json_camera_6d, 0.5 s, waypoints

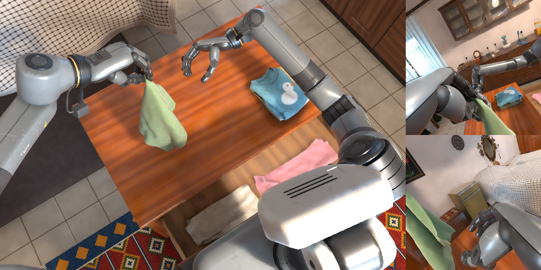R -21 -177 972, -37 92 13, -91 -39 17, 38, tips 17 20 124, 26 74 125, 6 74 124, -15 74 121. L -133 -126 744, 42 24 87, -64 76 10, 0, tips 15 -48 120, 24 -55 124, 6 -56 124, -13 -50 121. Base. Camera 1834, -1 -36 -93
{"right": {"position": [-0.021, -0.177, 0.972], "rotation": [-0.206, 0.059, -0.977, -0.905, -0.391, 0.167], "gripper": 0.038, "thumb": [0.017, 0.020, 0.124], "index": [0.026, 0.074, 0.125], "middle": [0.006, 0.074, 0.124], "ring": [-0.015, 0.074, 0.121]}, "left": {"position": [-0.133, -0.126, 0.744], "rotation": [0.641, 0.602, -0.476, -0.640, 0.762, 0.101], "gripper": 0.000, "thumb": [0.015, -0.048, 0.120], "index": [0.024, -0.055, 0.124], "middle": [0.006, -0.056, 0.124], "ring": [-0.013, -0.050, 0.121]}, "base": [0.000, 0.000, 0.000]}

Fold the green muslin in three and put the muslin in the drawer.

{"right": {"position": [-0.029, -0.168, 0.968], "rotation": [-0.198, 0.040, -0.979, -0.905, -0.391, 0.167], "gripper": 0.038, "thumb": [0.017, 0.020, 0.124], "index": [0.026, 0.074, 0.125], "middle": [0.006, 0.075, 0.124], "ring": [-0.015, 0.075, 0.121]}, "left": {"position": [-0.138, -0.127, 0.745], "rotation": [0.510, 0.698, -0.503, -0.744, 0.651, 0.151], "gripper": 0.000, "thumb": [0.021, -0.070, 0.108], "index": [0.022, -0.037, 0.116], "middle": [0.006, -0.047, 0.120], "ring": [-0.013, -0.050, 0.121]}, "base": [0.000, 0.000, 0.000]}
